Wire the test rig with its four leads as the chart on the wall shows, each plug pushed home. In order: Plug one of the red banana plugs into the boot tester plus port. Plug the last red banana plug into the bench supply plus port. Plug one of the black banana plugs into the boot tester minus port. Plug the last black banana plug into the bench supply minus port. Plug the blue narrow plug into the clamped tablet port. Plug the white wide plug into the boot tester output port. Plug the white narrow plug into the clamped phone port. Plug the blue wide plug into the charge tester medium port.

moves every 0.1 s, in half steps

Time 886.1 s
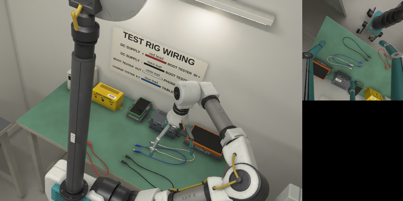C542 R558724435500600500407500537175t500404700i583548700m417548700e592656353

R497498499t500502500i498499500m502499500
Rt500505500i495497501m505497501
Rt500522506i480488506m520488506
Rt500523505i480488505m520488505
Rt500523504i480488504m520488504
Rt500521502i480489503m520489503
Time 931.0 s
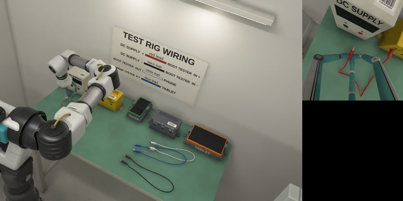C542 R429792559515596525586500449005t500480697i504499700m497499698e484692489

R501498506
R504498514
R510496522502498499500
R513496529
R516496534
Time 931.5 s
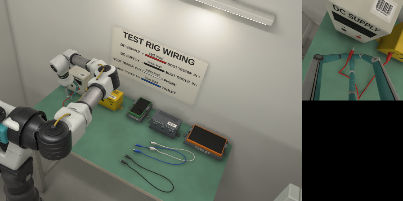C542 R431792563515595526586500449005t500480697i504499700m497499698e484692489

R517498536502498499500
R514498531
R511498524
R508498516
R504498514
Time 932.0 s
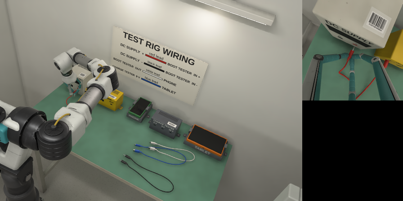C542 R434792568515595527587500450005t500480697i504499700m497499698e483693490

R503498512
R502498510
R504498509
R504498509
R504498509
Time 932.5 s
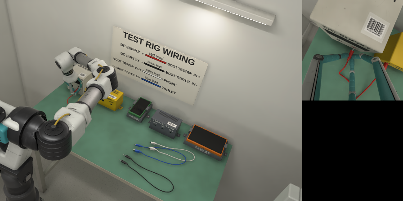C542 R435792570515595527587500450005t500480697i504499700m497499698e482694490

R504498509t500514496i473488486m523489489
R504498509t500516495i470486484m526487487
Rt500519494i468485482m529486485
Rt500520493i466484481m531485483
hold
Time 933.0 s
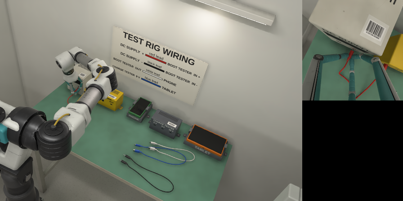C542 R435792571515595527587500450005t500480697i504499700m497499698e482694490

Rt500520493
hold
Rt500497500i495500496m502501498
Rt500495500i504506499m493506500
Rt500494500i505506499
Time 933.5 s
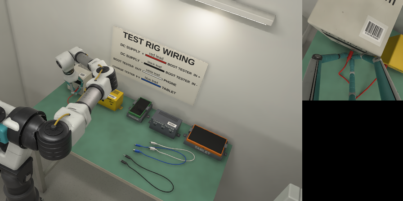C542 R435792571515595527587500450012t500477697i505502699m493503698e482694490

Rt500496500i507506500m491507501
Rt500500501i509505501m493505502
Rt500503500i510505501m495503501
Ri512504502
Rt500502500i514504503
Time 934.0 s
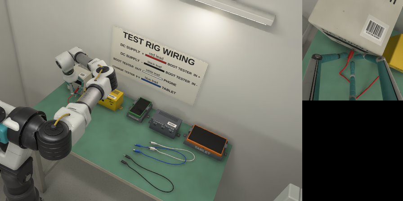C542 R435792571515595527587500450022t500477697i509507698m485508699e482694490

R501496502i516504503
Ri517503504
Ri518503503
Ri518502503
Ri518501502
Ri517500502
hold
R504494505502498499500i517500502
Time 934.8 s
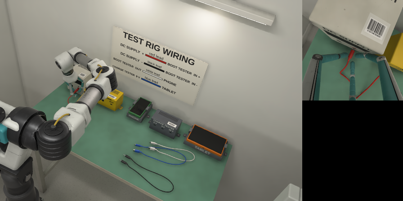C542 R434793570515595527587501450024t500477698i513507700m485509699e482694490

R502496504508498494500i516500501
R500496500517498490500
R494498496532496483500i515500501
R491502491542496476500i515502502
R487506486555496470500i513503502
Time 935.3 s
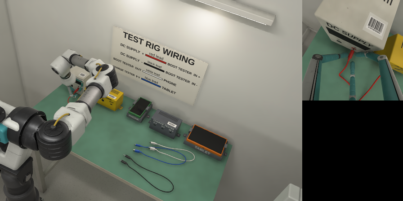C542 R435793571521589539587501451027t500477698i519507700m485509699e482691490

R483510483561496465500i508505502
R480512481567494464500i498506501
R480512481569494464500i490503499
R480512481569494464500t500498501i490498498
R480512485565494465500t500497501i494496498
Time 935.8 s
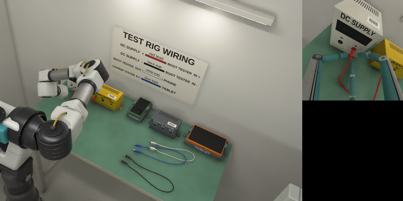C542 R434793570537558572589500454028t500477698i517512700m485508699e469691493

R482510489557496471500t500497501
R484508490546496476500t500498501i499498500
R490504492531498486500e455552499
R493500494e479532498
R497498497507500497500
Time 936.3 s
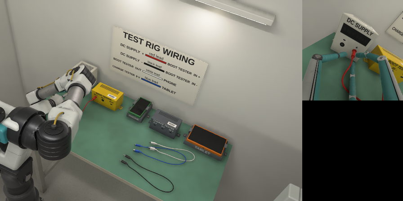C542 R432793569542529586590500456028t500474699i515509700m485508699e456702494

hold
hold
hold
Rt500507502i490495499m509495499
hold
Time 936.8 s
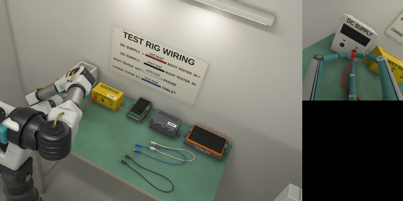C542 R432793569542528586590500456018t500477701i510506699m489506699e456702494

Rt500508501i490494499m509495499
Rt500511498i494496498m506497499
Rt500512498i492494497
Rt500511498i490494496
Rt500511498i488493495
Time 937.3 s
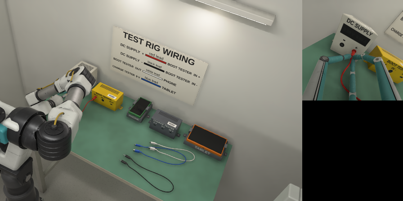C542 R432793569542528586590500456003t500489700i505503699m494504699e456702494

Rt500512497i488492495m504497498
Rt500513496i488491494m507495497
Rt500515495i489489494m511492496
Rt500516494i489487494m512491495
Ri490486494m512490494
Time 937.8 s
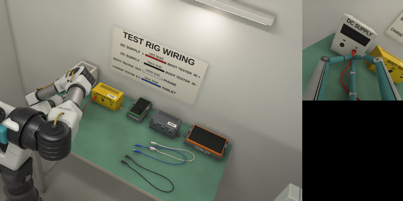C542 R432793569542528586590500456002t500491700i505503699m494505699e456702494

hold
hold
R498496501
R499494503
R501494506
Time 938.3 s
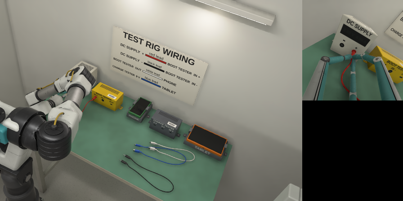C542 R431792569542528586590500456001t500491700i505502698m495505699e456702494

R503496507
R505496511
R507496515
R508498518
R509498520t500506498m503496499
